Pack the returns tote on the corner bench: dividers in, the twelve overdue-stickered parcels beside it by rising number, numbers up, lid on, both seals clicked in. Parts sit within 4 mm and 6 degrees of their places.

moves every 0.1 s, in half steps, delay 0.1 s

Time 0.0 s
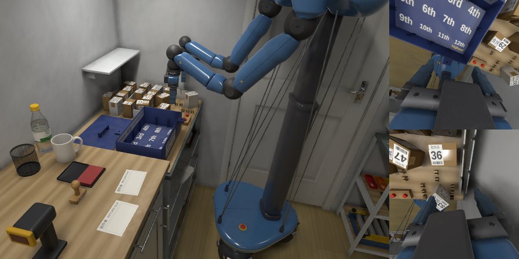C532 R494664665500600500499500600094e562623627 L484650559500600500499500600094e551615524

hold
R508500489 L506504490502498504500
R521500472 L513512477506496511500
R544502455 L528516455505494513500
R569504446503500501500 L544518430504492511500
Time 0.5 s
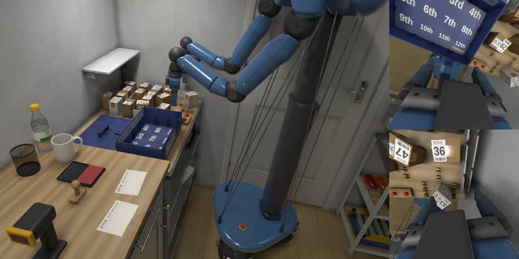C532 R497665662500600500499500600094e564624625 L485651556495600502497497600094e554618521

R584504445 L555516417505490509500
R589504446 L560514414503488505500
R589506446498500501500 L561514416499488503500
R589508446 L559514417499490503500
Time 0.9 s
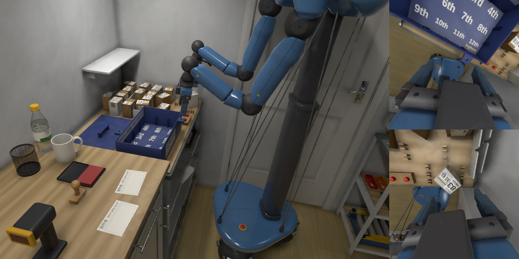C532 R517666648499600501499499600094e586631613 L499655535489599504488495599094e575628508

R588508445 L559512417498490501500
R585506444 L561512416497490499500
R577504449499500498500 L562510413497488499500
R563504456 L562510413499488498500
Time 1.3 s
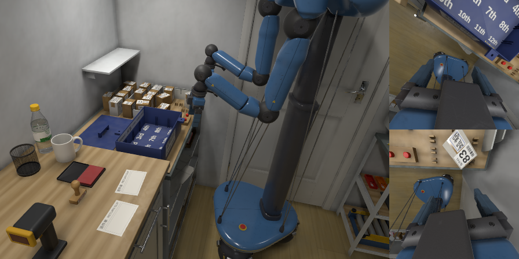C532 R534667637499600501499499600094e602631605 L511658519488599503482495598094e587631502

R544502469499500498500 L563510415498488496500
R529502482 L561510416495490496500
R516502491 L560510414495490496500
L559510413496488493500
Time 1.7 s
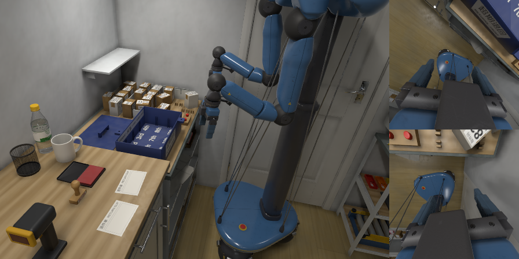C532 R543668631500600500499500600094e614629600 L526660498490599500472497596094e606631500

R502500499 L557510409496488493500
L555512408496488493500
L552514408495488491500
L547514403494488489500
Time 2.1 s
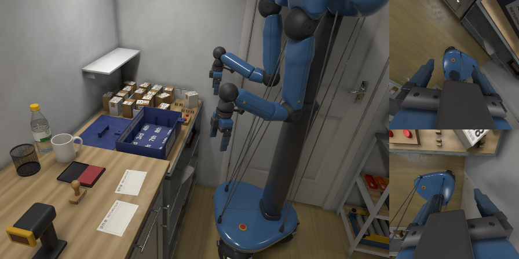C532 R543668631500600500499500600094e614629600 L537662481494600498465500594094e612630504

L544516402495488491500
L543516403495490491500
L546514406498490492500
L555510410500488496500
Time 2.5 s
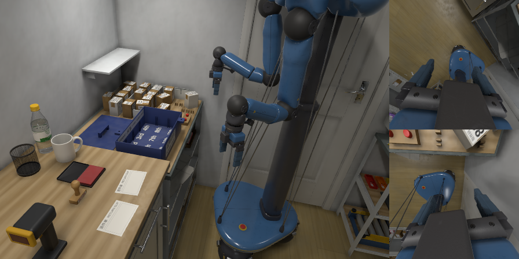C532 R543668631500600500499500600094e614629600 L547665460500600496457504590094e609630508

L566506416502488499500
L573504421503490501500
L575504424503490501500
L574506427501490502500
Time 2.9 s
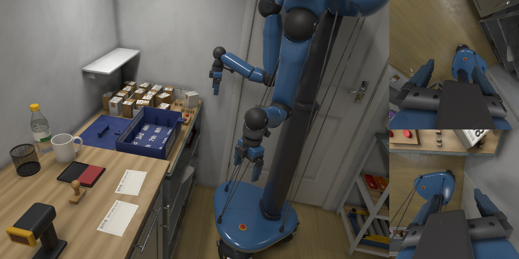C532 R543668631500600500499500600094e614629600 L562666442500600499450501586094e603631508

L565506432500490500500
L551504442502492499500
L537502455502494499500
L525502470
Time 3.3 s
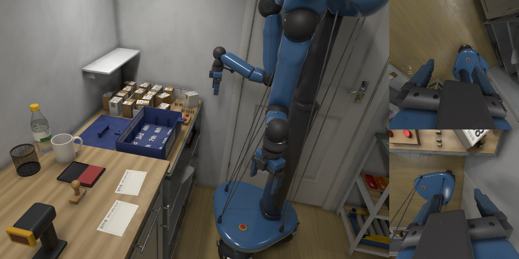C532 R543668631500600500499500600094e614629600 L576668428499600501444499583094e597632502

L514500483499498498500
R500500500
hold
L500500500
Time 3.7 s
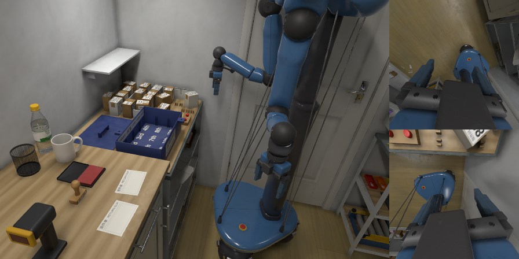C532 R543668631500600500499500600094e614629600 L578668426500600500443500582094e597632500

hold
B502502499
B507505496
B514511491
B521516487
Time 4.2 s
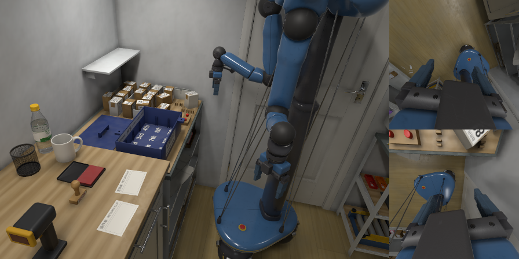C532 R543668631500600500500500600094e613629599 L576668426500600500443500582094e596632500

B527521483
B533524480
B537527478
B539529476
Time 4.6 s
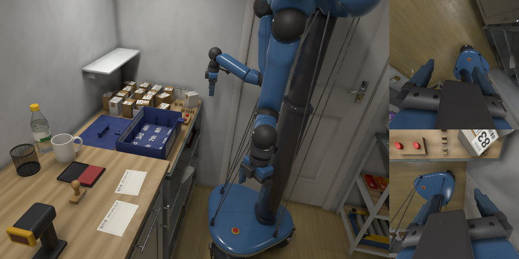C532 R535668626500600500505500600094e604629590 L558668419500600500447500585094e582632492

B540531475
B541530474
B540529475
B538528476
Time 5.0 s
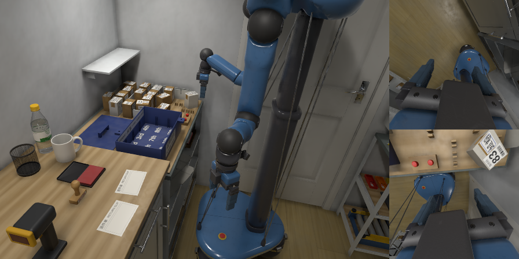C532 R523668618500600500512500599094e589629578 L530668411500600500454500589094e559632482

B534526479
B530523481
B525519485
B519514488
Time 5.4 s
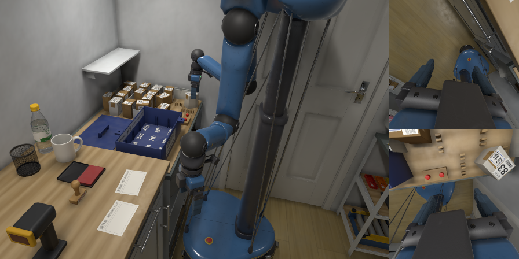C532 R511668613500600500519500598094e575629568 L505668405501600500460500592094e539632474

B512509493
B505504497
hold
hold
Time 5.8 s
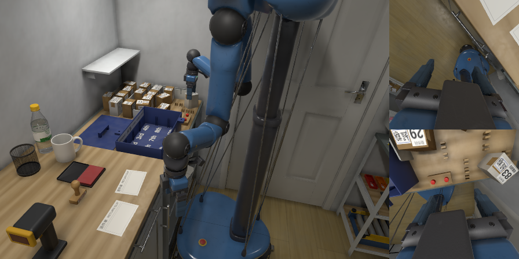C532 R507668611500600500521500598094e570629565 L495668404501600500462500593094e531632472

hold
hold
hold
R486500518500500500460
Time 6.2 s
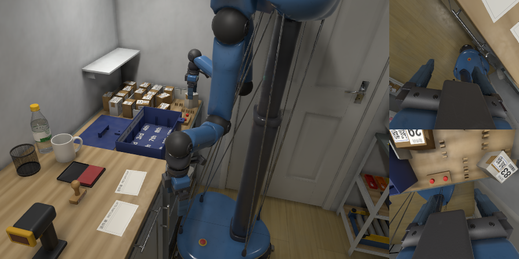C532 R508668611500600500521500598094e570629565 L497668404500600500462500593094e531632472

R476502540500500500460
R465504566500500500460
R452506588
R443506599500498500460
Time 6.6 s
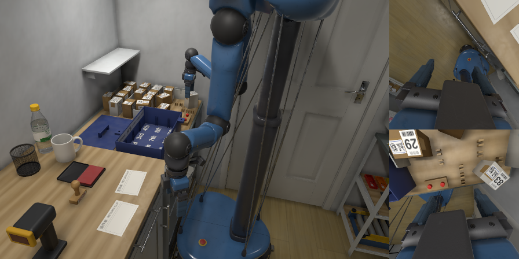C532 R503668619500600500521500598089e562631570 L496668404500600500462500593094e531632472

R440506601500498500460
R439506603501500499460
R440506604503500500464
R444508600
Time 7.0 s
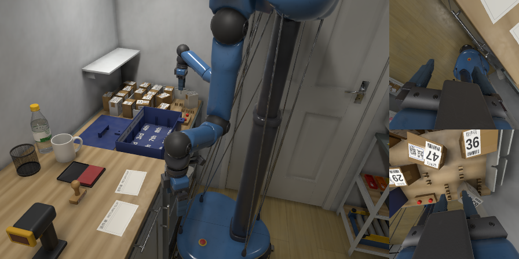C532 R490670641500600500520500598031e544631586 L496668404500600500462500593094e531632472

R447512597
R449516590503500500500
R453520582
R459524568
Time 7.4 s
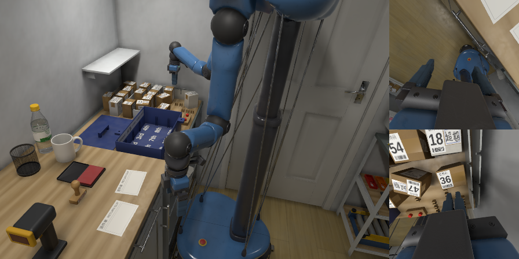C532 R478673663500600500520500598009e531624603 L496668404500600500462500593094e531632472

R466528555
R477530537500498500500
R484528525
R491526514
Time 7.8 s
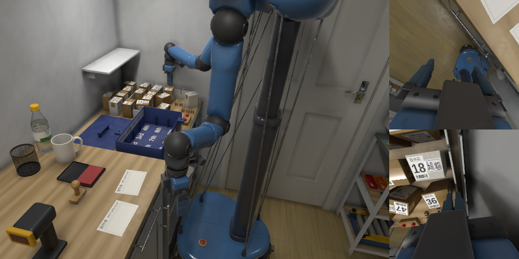C532 R471679675501600500520500598009e522617614 L496668404500600500462500593094e531632472

R495522507
R499512501
R500504500
hold
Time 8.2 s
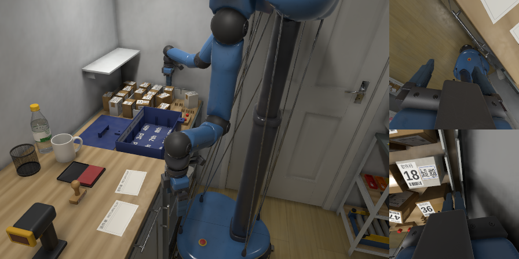C532 R469683677501600500519500598009e520615616 L496668404500600500462500593094e531632472

hold
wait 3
R501498501
hold
hold
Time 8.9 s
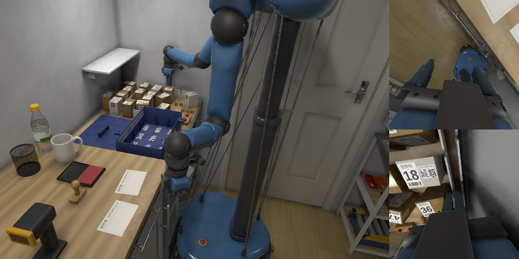C532 R469683678500600500519499598009e520615616 L496668404500600500462500593094e531632472

R500500500499500501500
hold
R500502500
R499508499500502500500
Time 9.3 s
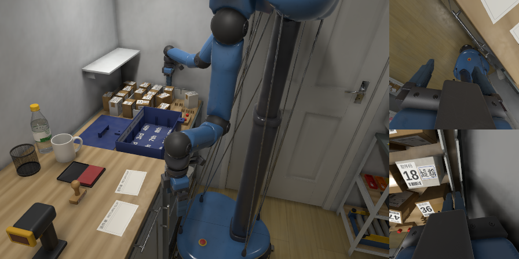C532 R469683678500600500520500598009e520615617 L496668404500600500462500593094e531632472

R497516497
R497520497
R499520499
R500520500
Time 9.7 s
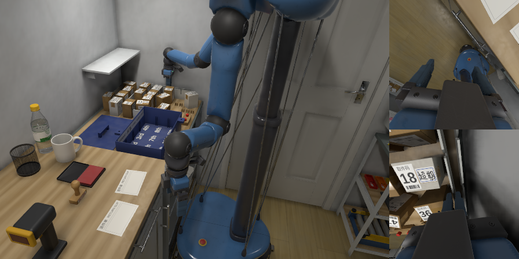C532 R469687677500600500520500598009e520615617 L496668404500600500462500593094e531632472

R500518500
R500514500
R500510500500500500491
R500508500
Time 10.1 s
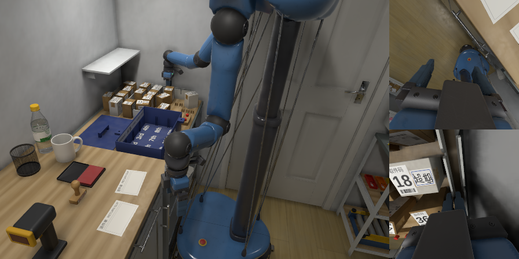C532 R469691677500600500520500598009e519614618 L496668404500600500462500593094e531632472

hold
R500502500
hold
hold
hold
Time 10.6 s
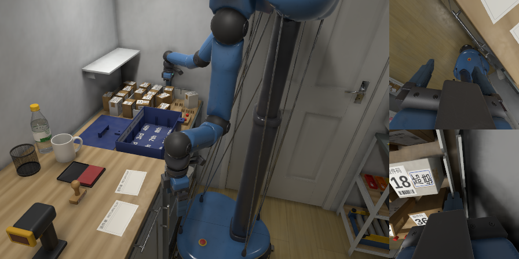C532 R469691677500600500520500598003e519614618 L496668404500600500462500593094e531632472

hold
R500484500
R500468500
R503458500
R503454500
